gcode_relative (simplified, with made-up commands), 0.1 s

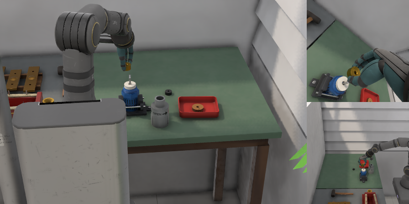R 476 -124 166, 1 0 -100, 95 -32 1, 21, tips 13 19 104, 20 52 105, 5 54 105. Base. Camera -970 -88 935, 84 -7 -53, -9 -100 -1

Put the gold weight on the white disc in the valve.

G91 G1 X-0.7 Y-0.3 Z-1.0 A0.0 B0.0 C0.0 S6.1
